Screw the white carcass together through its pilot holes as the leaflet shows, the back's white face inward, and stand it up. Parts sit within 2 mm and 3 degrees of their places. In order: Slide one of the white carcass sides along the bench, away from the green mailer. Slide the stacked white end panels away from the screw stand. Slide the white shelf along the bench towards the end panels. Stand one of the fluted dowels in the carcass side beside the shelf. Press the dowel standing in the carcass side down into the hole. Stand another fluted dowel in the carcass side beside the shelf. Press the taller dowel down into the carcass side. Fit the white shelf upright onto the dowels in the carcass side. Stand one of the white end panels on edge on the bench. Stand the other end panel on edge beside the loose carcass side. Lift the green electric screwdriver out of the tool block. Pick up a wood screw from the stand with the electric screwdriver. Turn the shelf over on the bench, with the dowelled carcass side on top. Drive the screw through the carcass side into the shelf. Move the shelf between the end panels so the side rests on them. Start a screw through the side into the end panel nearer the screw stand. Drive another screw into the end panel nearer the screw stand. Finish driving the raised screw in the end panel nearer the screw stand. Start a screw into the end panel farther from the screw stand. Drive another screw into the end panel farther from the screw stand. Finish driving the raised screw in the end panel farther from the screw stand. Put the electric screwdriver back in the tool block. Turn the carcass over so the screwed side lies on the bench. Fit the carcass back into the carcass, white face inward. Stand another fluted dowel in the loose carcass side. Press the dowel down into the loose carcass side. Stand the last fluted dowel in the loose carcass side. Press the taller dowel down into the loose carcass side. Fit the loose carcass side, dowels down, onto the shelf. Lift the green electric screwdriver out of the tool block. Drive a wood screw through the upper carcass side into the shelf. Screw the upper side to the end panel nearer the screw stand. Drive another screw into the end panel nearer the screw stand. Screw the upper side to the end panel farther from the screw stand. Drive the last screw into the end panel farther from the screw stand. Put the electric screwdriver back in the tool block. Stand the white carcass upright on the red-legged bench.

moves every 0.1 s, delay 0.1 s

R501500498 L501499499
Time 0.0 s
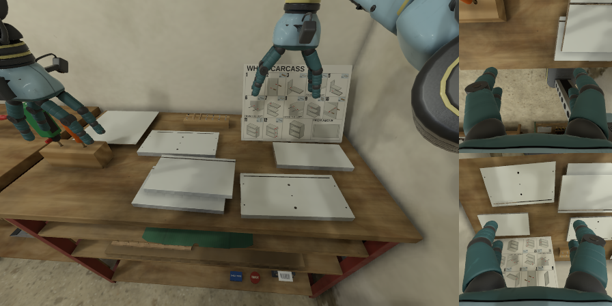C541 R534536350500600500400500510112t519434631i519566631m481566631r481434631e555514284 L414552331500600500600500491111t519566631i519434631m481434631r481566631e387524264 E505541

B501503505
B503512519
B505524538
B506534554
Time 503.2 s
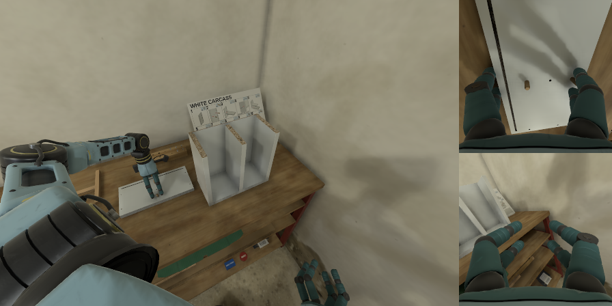C543 R564639284533502594590530467040t518472631i519528631m481528631r481472631e604601199 L420657370506599487543485411111t519566631i519433631m481433631r481566631e404565311 E534543

L521499457
L520499457i500503501m500503501
L519499457
L519499457
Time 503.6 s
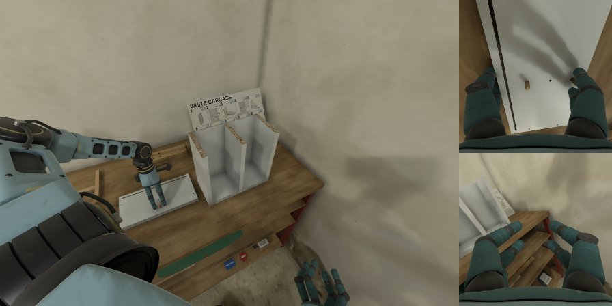C543 R564639284534502594590530467040t518472631i519528631m481528631r481472631e604601200 L426657357506599487543486411111t519566631i519433631m481433631r481566631e403551312 E534543

L520499457
L520499458e507476502
L520499458
L520499458
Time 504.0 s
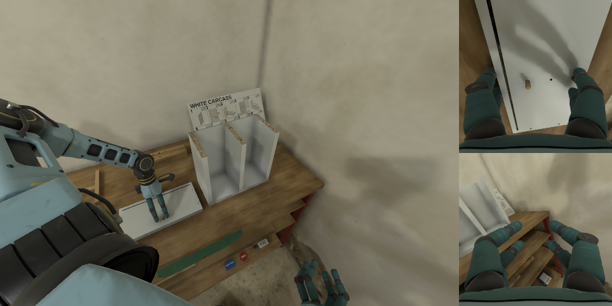C543 R564639284534502594590530467040t518472631i519528631m481528631r481472631e604601200 L432657345506599487543486411111t519566631i519434631m481434631r481566631e405542312 E534543

L520499458i500503501
L520499458
L520499458
L520499459
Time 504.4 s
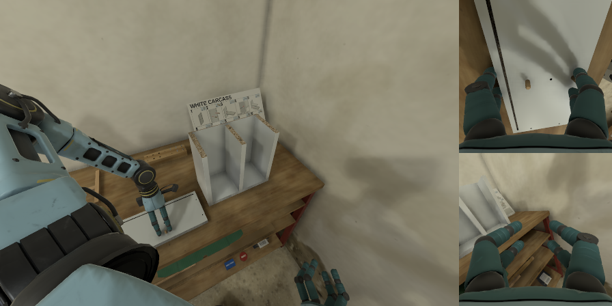C543 R564639284534502594590530467040t518472631i519528631m481528631r481472631e604601200 L438657332506599487543485411111t519566631i519434631m481434631r481566631e407536313 E534543

L520499459
L519499461
L518499463
L516499467i500502501
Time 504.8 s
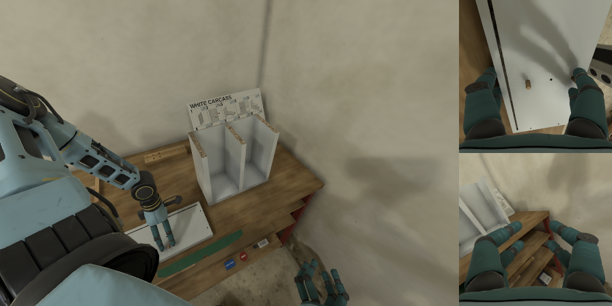C543 R564639284534502594590530467040t518472631i519528631m481528631r481472631e604601200 L444657320506599486543485411111t519566631i519434631m481434631r481566631e409534314 E534543

L514499471m500501500
L512499476
L509499481
L507500486m500500501
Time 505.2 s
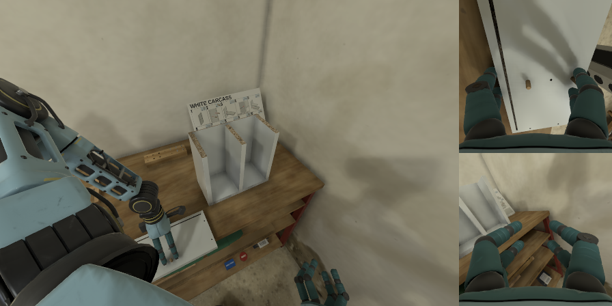C543 R564639284533502594590530467040t518472631i519528631m481528631r481472631e604601200 L448657311506599486543485411111t519566631i519434631m481434631r481566631e408536314 E534543

L504500491
Lm500501501
hold
hold
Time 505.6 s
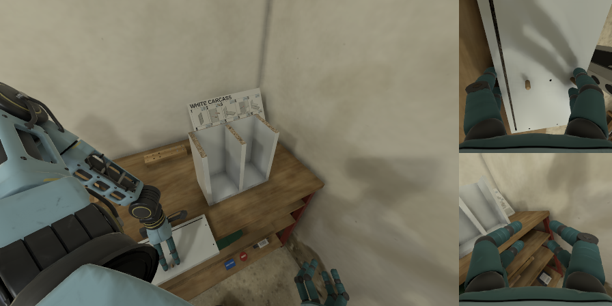C543 R564639284533502594590530467040t518472631i519528631m481528631r481472631e604601200 L450657308506599486543485411111t519566631i519434631m481433631r481566631e408537314 E534543

hold
Li500501500
L500497499m500501500
L499494500m500500499
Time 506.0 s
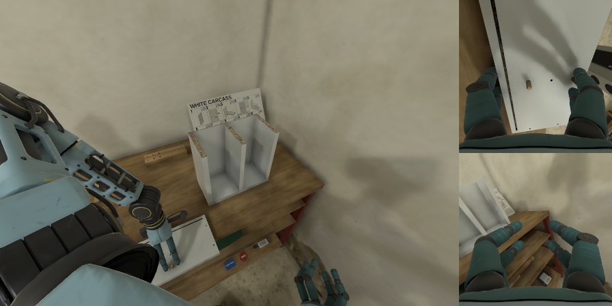C543 R564639284533502594590530467040t518472631i519528631m481528631r481472631e604601200 L450657308506599486543485411111t519566631i519435631m481434632r481566631e408537314 E534543

L499489501500500499500
L498485502i500499500
L498483501m500499500
L499482501e512476500
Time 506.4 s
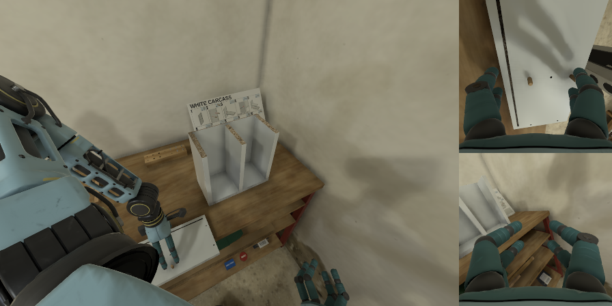C543 R564639284533502594590530467040t518472631i519528631m481528631r481472631e604601200 L450654308507599486543484411111t519566631i519435631m481434631r481566631e409534314 E534543

L499484500e512478500
L500486499
L500490499
R500499499
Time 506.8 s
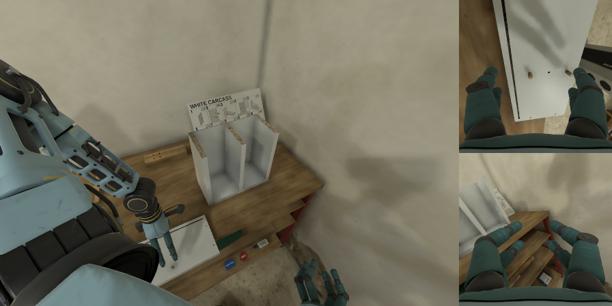C543 R564640284533502594590530467040t518472631i519528631m481528631r481472631e604601200 L449649309507599486543484411111t519566631i519434631m481433631r481566631e412527314 E534543

hold
hold
hold
hold
B500498505
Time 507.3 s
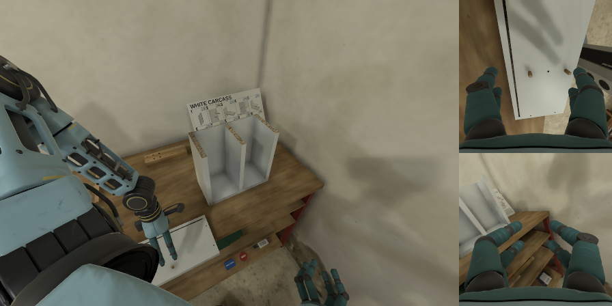C543 R564639284533502594590530467040t518472631i519528631m481528631r481472631e604601200 L449648309507599486543484411111t519566631i519434631m481433631r481566631e413525313 E534543

B501494514
B502490525
B502486535
B503482545
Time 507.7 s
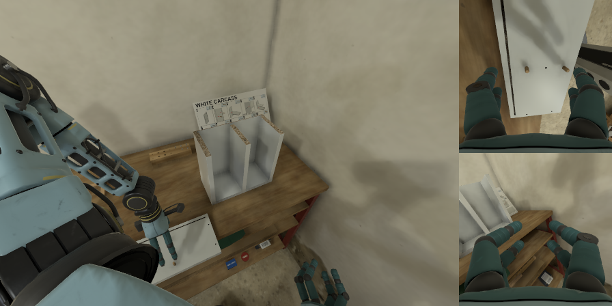C543 R564639284533502594590530467040t518472631i519528631m481528631r481472631e604601199 L450649309507599486543484411111t519566631i519434631m481433631r481566631e414525314 E534543

B504478554
B505475562
B505472568
B506470574
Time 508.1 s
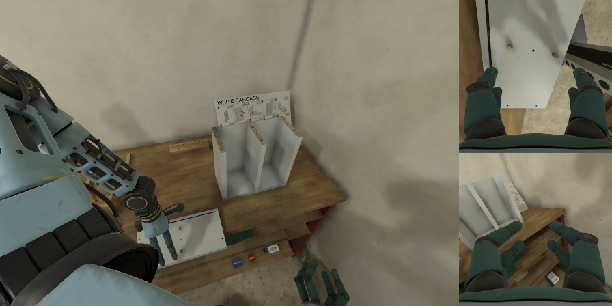C543 R564639284533502594590530467040t518472631i519528631m481528631r481472631e602601198 L450649309507599486543484411111t519566631i519434631m481433631r481566631e415525316 E534543

B506468579
B506466583
B507465585
B507466586
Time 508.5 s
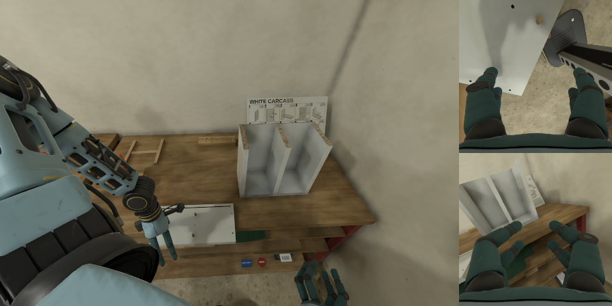C543 R564639284533502594590530467040t518472631i519528631m481528631r481472631e602601198 L449649309507599486543484411111t519566631i519434631m481433631r481566631e415525317 E534543

L501499499 B507466585
B507467583
B507468579
B506470575
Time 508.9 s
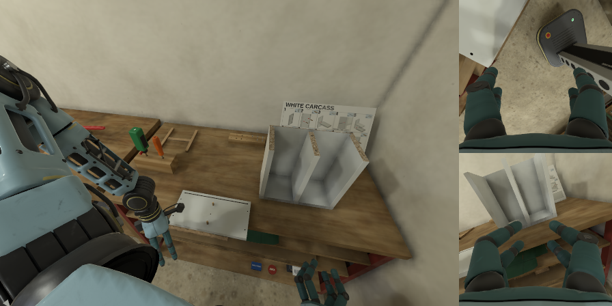C543 R564639284533502594590530467040t518472631i519528631m481528631r481472631e602601198 L449648309507599486543484411111t519566631i519434631m481433631r481566631e415525317 E534543

B505472569
B505475562
B504478554
B503482545
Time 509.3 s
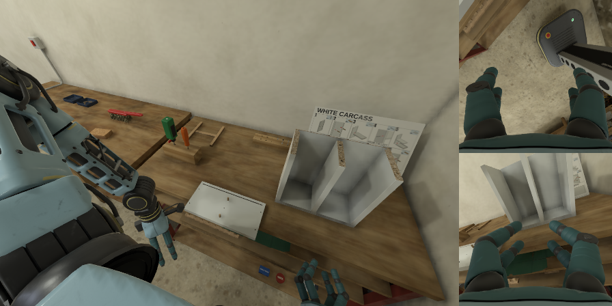C543 R564639284533502594590530467040t518472631i519528631m481528631r481472631e602601199 L449648309507599486543484411111t519566631i519434631m481433631r481566631e414525316 E534543

B502486535
B501490525
B501494515
hold
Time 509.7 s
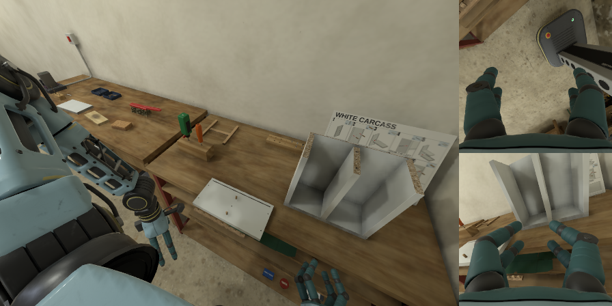C543 R564640284533502594590530467040t518472631i519528631m481528631r481472631e603601200 L449648309507599486543484411111t519566631i519434631m481433631r481566631e413525314 E534543

hold
hold
hold
hold
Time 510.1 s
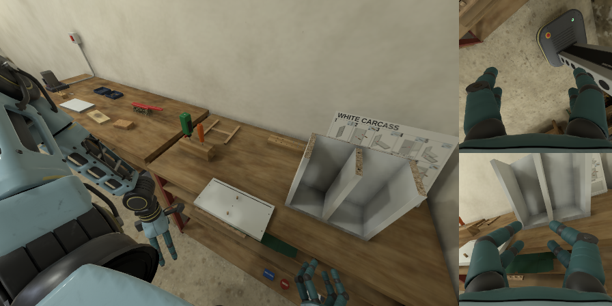C543 R564639284533502594590530467040t518472631i519528631m481528631r481472631e604601200 L449648309507599486543484411111t519566631i519434631m481434631r481566631e413525313 E534543

L505502502499500498500t500497500i500503500m500504500r500496500
L510505507497499495500t500488500i500512500m500512500r500488500
L516509512497495491500m500512500r500488500
L520511514497489488500t500489500i500510500m500511500r500489500
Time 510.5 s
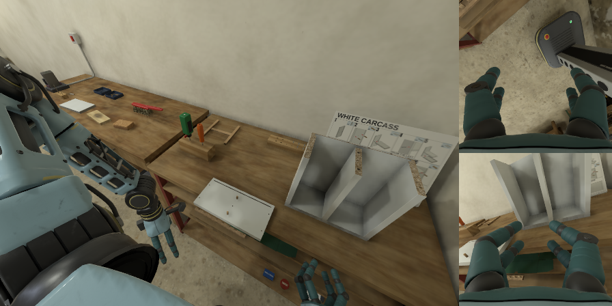C543 R564639284533502594590530467040t518472631i519528631m481528631r481472631e604601200 L451649310510598484543482412102t519559632i519440632m481440631r481559631e413526314 E534543

L524511515498482485500t500489500i500510500m500511500r500489500
L527510514499476483500t500489500i500510500m500511500r500489500
L529508511499471482500t500489500i500510500m500511500r500489500
L529506509499468481500t500490500i500510500m500511500r500489500
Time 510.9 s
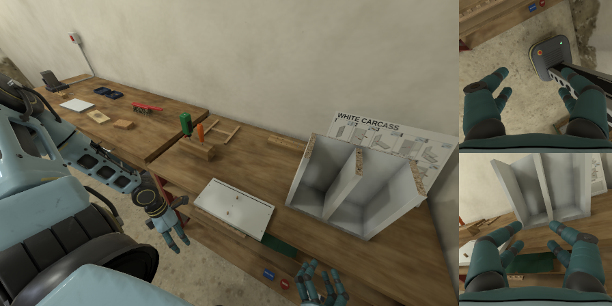C543 R564639284533502594590530467040t518472631i519528631m481528631r481472631e604601200 L459653314528595485555471422076t519545632i519452632m481453631r481547631e409532314 E534543

L529503506498466481500t500489500i500510500m500511500r500489500
L528502504498465481500t500489500i500510500m500511500r500489500e502512507
L528500502498465481500t500489500i500511500m500512500r500488500e507513511
L528500499498465481500t500495500i500511500m500510500r500490500
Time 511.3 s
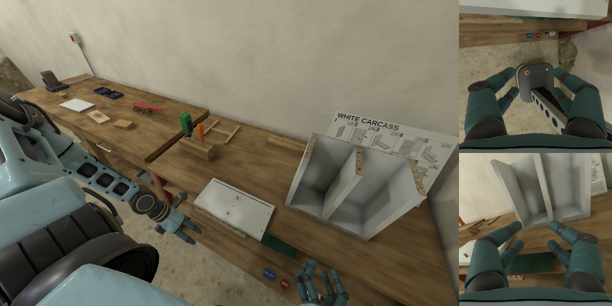C543 R564639284533502594590530467040t518472631i519528631m481528631r481472631e604601200 L469654317549587497572457446053t519532632i519463632m481465631r481535631e406538313 E534543

L528498498498465481500t500495499i500505499m500505499r500495499
L527498497498465481500i500506499m500504499r500496499
L526498495499466480500t500494498i500507498m500507498r500493498
L525499495500466479500t500499500i500503500m500502500r500499500
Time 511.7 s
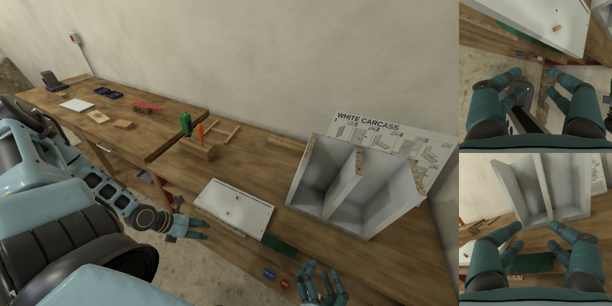C543 R564639284533502594590530467040t518472631i519528631m481528631r481472631e604601200 L478654317564575517576440476038t519526631i519472631m481473631r481527631e406544315 E534543

L525499494501467478500t500495499i500508498m500508498r500492498
L526499494501468477500t500502501i500499501m500498501r500502501
L526500493503469476500
L525500493504470475500i500497501
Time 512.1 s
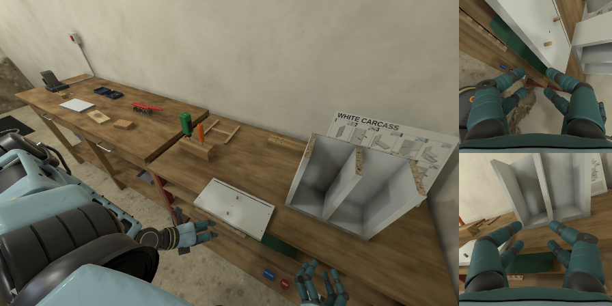C543 R564639284533502594590530467040t518472631i519528631m481528631r481472631e604601200 L486653317570559541564423501031t519524630i519476630m481477630r481523630e401560309 E534543

L524502493506471474500
L524503493507472474500
L523504493509475474500
L522504493510477475500
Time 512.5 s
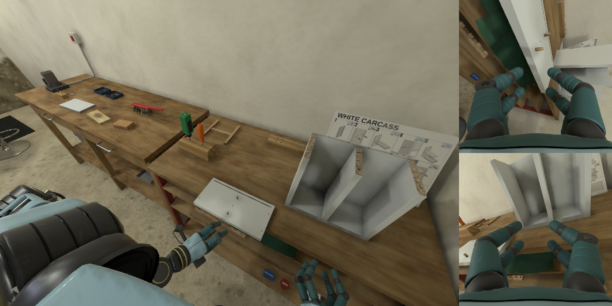C543 R564639284533502594590530467040t518472631i519528631m481528631r481472631e604601200 L494653316566537565539409512035t519526631i519474631m481474631r481526631e399582296 E534543

L520505494510481477500
L518505495510484480500
L515505495509488483500
L512504496508491486500
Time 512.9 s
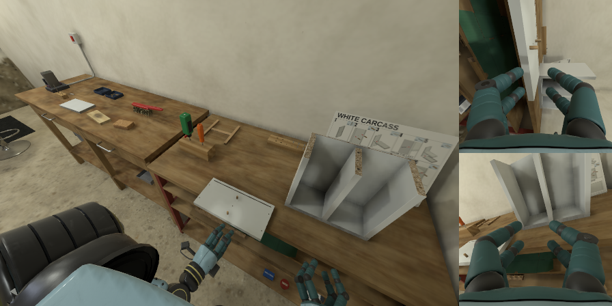C543 R564639284533502594590530467040t518472631i519528631m481528631r481472631e604601200 L499655315557513581513401507035t519526631i519474631m481474631r481526631e406600281 E534543

L509503497507493490500
L506502498505495493500
L504501498503497496500
hold
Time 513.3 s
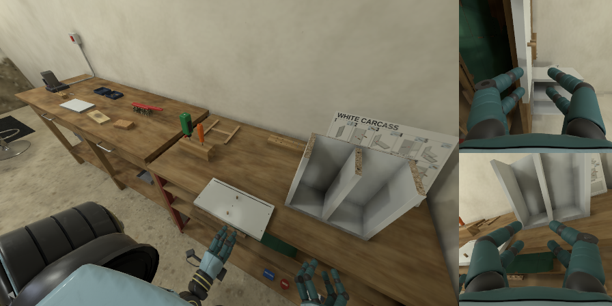C543 R564639284533502594590530467040t518472631i519528631m481528631r481472631e604601200 L502655314551501586501400500035t519526631i519474631m481474631r481526631e413608276 E534543

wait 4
L499500500
L499501501
hold
hold
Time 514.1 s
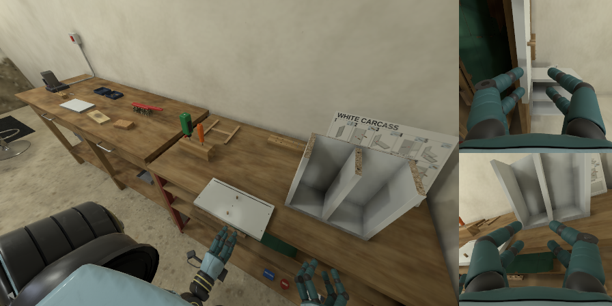C543 R564639284533502594590530467040t518472631i519528631m481528631r481472631e604601200 L502655314551500586500400500035t519526631i519474631m481474631r481526631e414609275 E534543

hold
hold
L501503503
L503507507
L506512512
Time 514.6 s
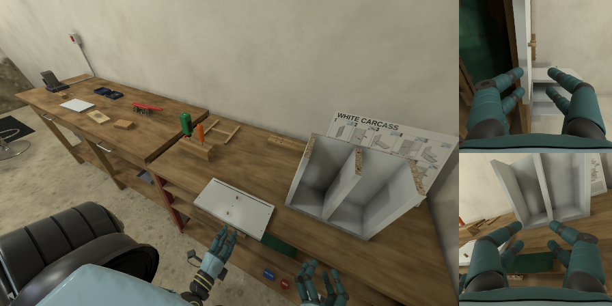C543 R564639284533502594590530467040t518472631i519528631m481528631r481472631e604601200 L502656315551500586500400500035t519526631i519474631m481474631r481526631e415609275 E534543

L508515515
L510514518
L512511521
L513508523
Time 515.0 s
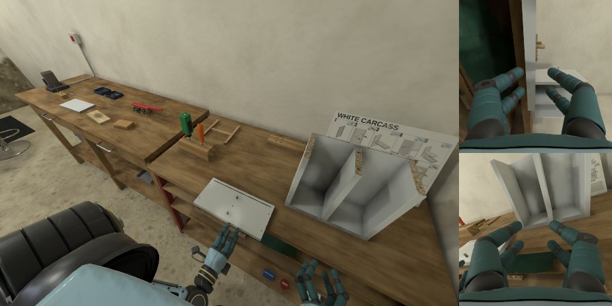C543 R564639284533502594590530467040t518472631i519528631m481528631r481472631e604601200 L505660320551499586500400499035t519526631i519474631m481474631r481526631e418612276 E534543

L514504524
L513502523
L513500522499500500500
L511500519
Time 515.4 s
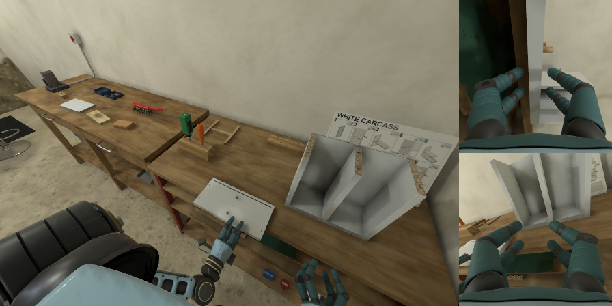C543 R564639284533502594590530467040t518472631i519528631m481528631r481472631e604601200 L509662327550500586500400500035t519526631i519474631m481474631r481526631e422614278 E534543

L509500516
hold
L503499505
hold
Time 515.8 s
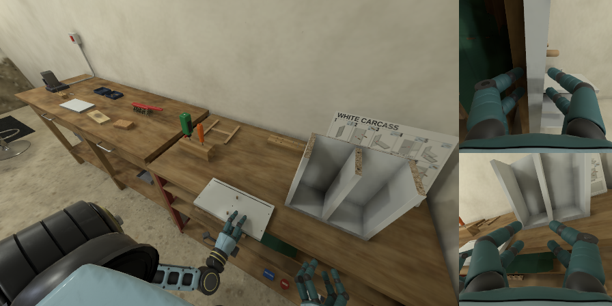C543 R564639284533502594590530467040t518472631i519528631m481528631r481472631e604601200 L512662332551500586500400500035t519526631i519474631m481474631r481526631e424615280 E534543

L500499500
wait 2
Lt500495500i500505500m500505500r500495500
hold
Lt500495500i500505500m500505500r500495500
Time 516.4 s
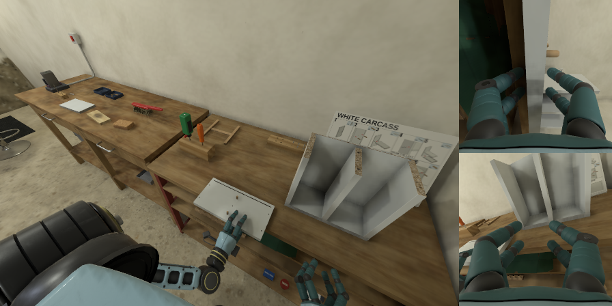C543 R564639284533502594590530467040t518472631i519528631m481528631r481472631e604601200 L512662332551500586500400500031t519524631i519476631m481476631r481524631e425615280 E534543

Lt500495500i500505500m500505500r500495500
Lt500495500i500505500m500505500r500495500
Lt500495500i500505500m500505500r500495500
Lt500495500i500505500m500505500r500495500
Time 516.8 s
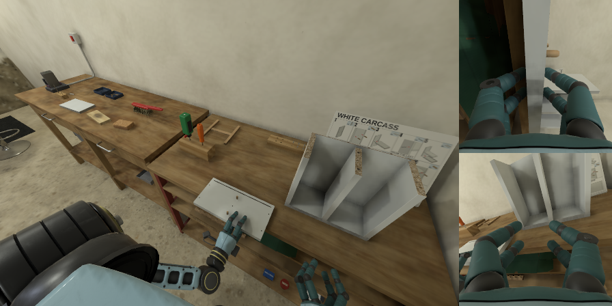C543 R564639284533502594590530467040t518472631i519528631m481528631r481472631e604601200 L512662332551500586500400500019t519517631i519482631m481482631r481518631e425615280 E534543

Lt500495500i500505500m500505500r500495500
Lt500500499i500501500m500501500r500495500
Lt500492496i500513495m500513495r500488495
Lt500475487i500536478m500536478r500465478
Lt500463475i500550455m500550455r500452455
Lt500461470i500551447m500551447r500450447
Lr500451448
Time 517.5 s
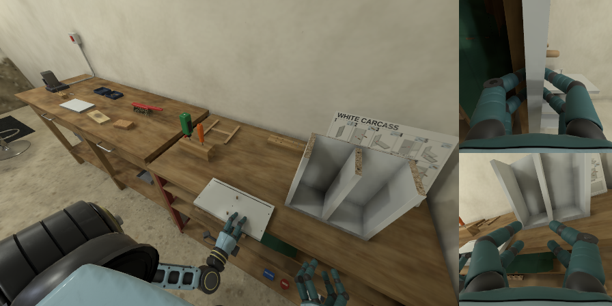C543 R564639284533502594590530467040t518472631i519528631m481528631r481472631e604601200 L512662332551500586500400500010t519513630i519486631m481486631r481513630e424615280 E534543

Lt500463471
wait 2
E491498
E468494
E435488
E403482
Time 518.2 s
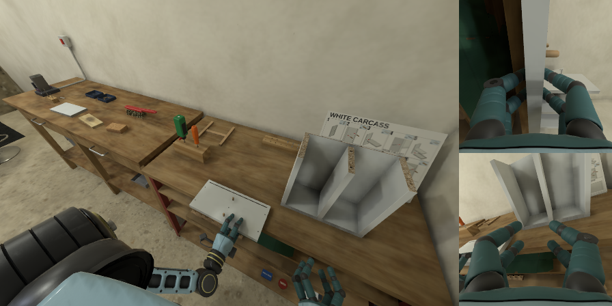C542 R560640288528502596591530473040t518472631i519528631m481528631r481472631e605602206 L506662333545500589500400500010t519513629i519486631m481486631r481513630e422615275 E530542

E383477
E380477
E398480
E431487
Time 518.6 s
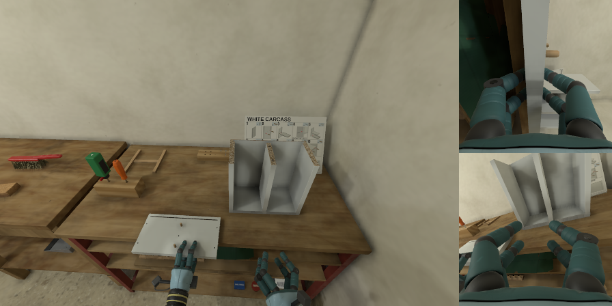C537 R529641307482502598594530516040t518472631i519528631m481528631r481472631e606603254 L461664323501500600500400500010t519512629i519486631m481486631r481513630e410617234 E504537

hold
hold
hold
hold
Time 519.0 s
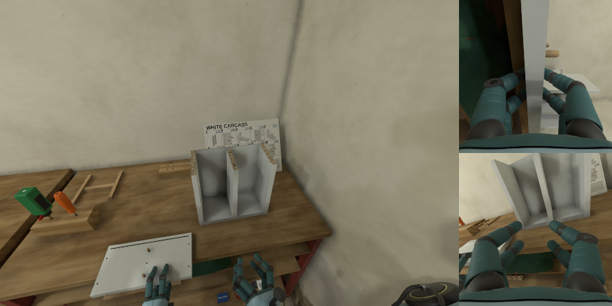C535 R515642310465502594590530533040t518472631i519528631m481528631r481472631e600604272 L445665314483500599500400500010t519512629i519486631m481486631r481512630e411617218 E494535

Lt500463473i500550447m500550447
hold
Rt500503500i500497500m500497500r500503500
R496494503501499501500t500504500i500496500m500496500r500504500 L500496498
R492487507503498503500t500515496i500476493m500476493r500524493 L500491497
R484477515506497506500t501504500i500495500m500496500r500505500 L500483497501500502500
R478467521508496509500t500503501i500497501m500497501r500503501 L500476498501501506500e487492497
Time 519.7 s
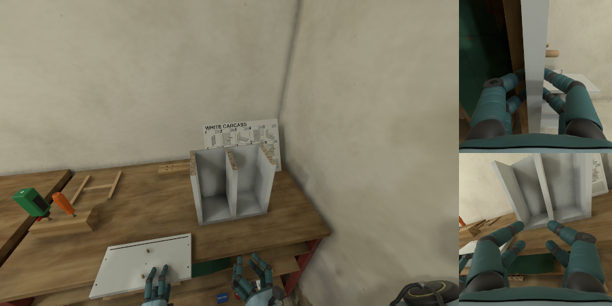C535 R514641311464501593589531534029t518478630i519522630m481522630r481478630e600604272 L445664314483501599500400501010t519512629i519486631m481486631r481512630e411617217 E494535

R471457528511494511500t500502500i500496500m500496500r500504500 L500467504501504513500
R466449533512493512500t500519492i500472486m500471486r500528486 L499461511500506520500
R463443538513492511500t500503499i500496499m500496499r500504499 L497455519500508527500
R462439540513491509500t500496503i500507503m500508503r500492503e483486530 L496453524500509533500
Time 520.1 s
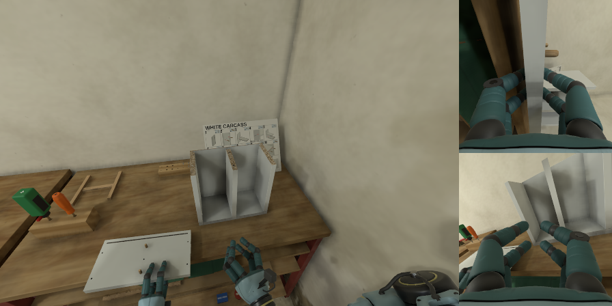C535 R506629319460488591584536542009t518486629i519511628m481510628r481490628e597603277 L445656314486500599509400501010t519512629i519486631m481486631r481513630e406614216 E494535

R462436542513489507500 L497452526500510536500
R463435543512488504500t500495502 L498452527501510537500
R465434544510487502500 L499453526502509538500
R467433544509486499500 L499454525503509538500
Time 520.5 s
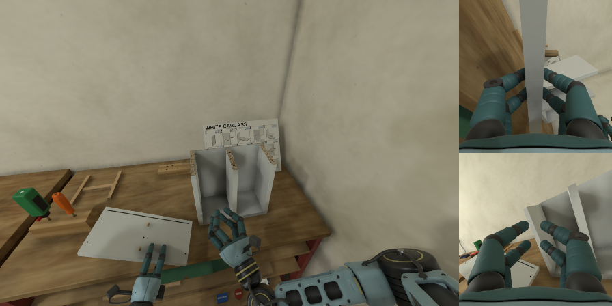C535 R494610332452472584575536555017t518482631i519516631m481517631r481484631e592598286 L444642322496498600543410500010t519512629i519486631m481486630r481513630e399609218 E494535

R469433545509485496500i500501500e494461529 L500455524504508538500
R472432546509485493500 L501456524505508538500t500464474i500550446
R476432548508485490500 L502457524506507538500e484484519
R481431549507485486500 L502459523506506538500e485484520
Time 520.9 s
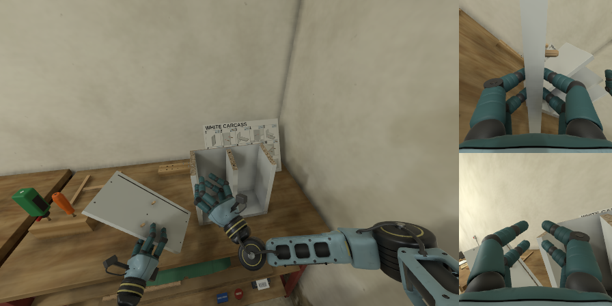C535 R484589346440466572567528569020t518482631i519517631m481518631r481482631e590588295 L444628330507496600574433492010t519512629i519486631m481486630r481513630e393603222 E494535

R488433549506485481500 L503460522507505538500
R497434549505485477500 L504461521508505538500
R507440545503485472500 L505462520508504538500
R517446541501486469500 L505463520509504538500
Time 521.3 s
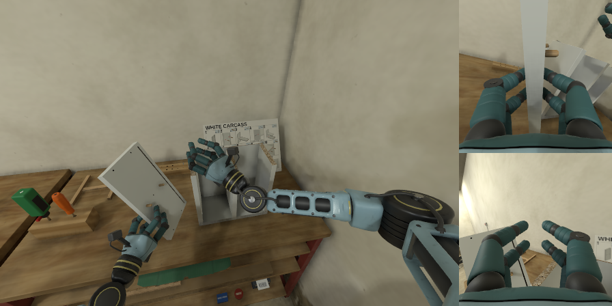C535 R478569362424473559558512581020t518482631i519518631m481518631r481482631e590572301 L445616338515495599594469484010t519512629i519486631m481486630r481513630e388599227 E494535

R528458536497488466500 L506464519509503537500
R538468532495490465500 L507466518509502537500
R546479525492492465500 L508467518510501537500
R551485518490493466500 L509468517510501537500
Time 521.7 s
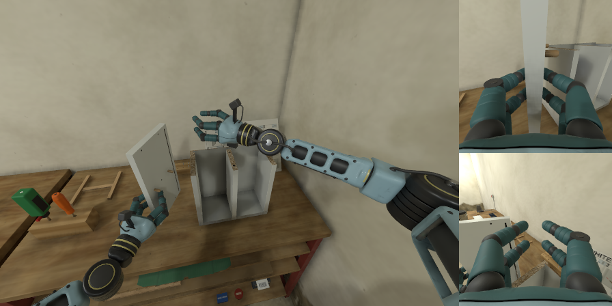C535 R483555374412502547547494588020t518482631i519518631m481518631r481482631e592562301 L446605344521494598597509480010t519512629i519486631m481486630r481513630e386594234 E494535

R558492512487495467500 L510469516510501537500
R564498508485499468500 L510470515510500537500
R568504505483502470500 L511471515510499536500
R570509502482506473500 L511473515510499536500
